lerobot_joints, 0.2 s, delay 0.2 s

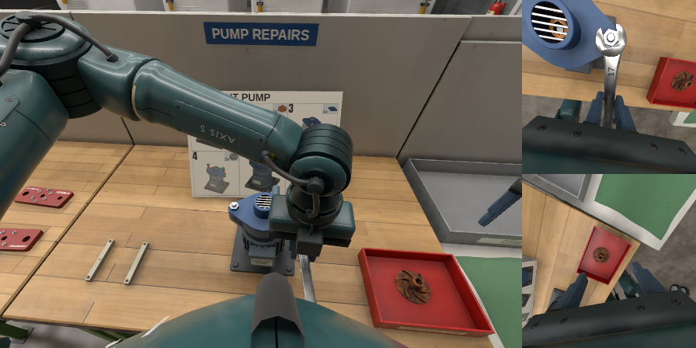R joints 133 92 -117 130 -80 103 93, 295 -371 232, -2 1 -100, -80 -60 1, 80. L joints 103 5 -101 112 -83 74 99, 296 -62 162, 0 -3 -100, -11 -99 3, 21. Torso joints 450. Base. Head 3 45. Camera 111 0 531, 71 4 -70, 5 -100 0
{"right_j1.pos": 133.0, "right_j2.pos": 92.1, "right_j3.pos": -117.4, "right_j4.pos": 130.5, "right_j5.pos": -80.2, "right_j6.pos": 103.3, "right_j7.pos": 93.0, "right_grip.pos": 72, "left_j1.pos": 102.6, "left_j2.pos": 4.9, "left_j3.pos": -101.0, "left_j4.pos": 112.4, "left_j5.pos": -82.5, "left_j6.pos": 74.1, "left_j7.pos": 98.9, "left_grip.pos": 19, "t1.pos": 450.1, "forward.pos": 0.0, "left.pos": 0.0, "turn_left.pos": 0.0, "pan.pos": 2.9, "tilt.pos": 44.7}

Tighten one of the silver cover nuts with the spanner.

{"right_j1.pos": 133.0, "right_j2.pos": 91.3, "right_j3.pos": -117.4, "right_j4.pos": 130.8, "right_j5.pos": -79.9, "right_j6.pos": 103.2, "right_j7.pos": 93.9, "right_grip.pos": 72, "left_j1.pos": 102.4, "left_j2.pos": 10.3, "left_j3.pos": -101.4, "left_j4.pos": 116.3, "left_j5.pos": -82.4, "left_j6.pos": 76.6, "left_j7.pos": 82.5, "left_grip.pos": 1, "t1.pos": 450.4, "forward.pos": 0.1, "left.pos": -0.1, "turn_left.pos": 0.0, "pan.pos": 2.8, "tilt.pos": 44.6}
